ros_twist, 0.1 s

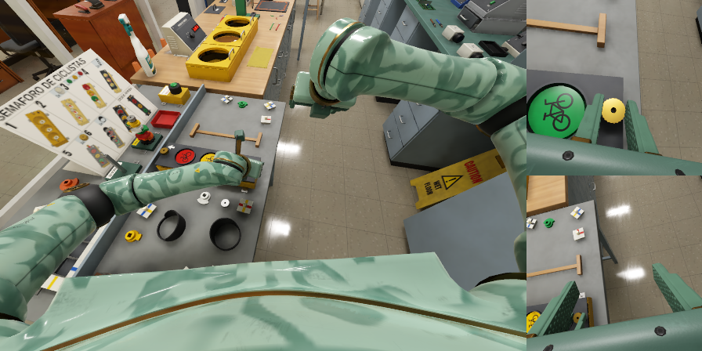R 474 -151 314, 63 -11 -77, -22 -97 -4, 90. L 474 10 91, 62 -26 -74, -40 -92 -1, 26. Base. Camera 108 -4 589, 53 -3 -85, -6 -100 0

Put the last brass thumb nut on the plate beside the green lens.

right_twist: {linear: {x: 0.000, y: 0.000, z: 0.000}, angular: {x: 0.00, y: 0.00, z: 0.00}}
right_gripper: {position: 0.090}
left_twist: {linear: {x: -0.005, y: 0.004, z: 0.000}, angular: {x: 0.00, y: 0.00, z: 0.00}}
left_gripper: {position: 0.001}
cmd_vel: {linear: {x: 0.000, y: 0.000}, angular: {z: 0.00}}
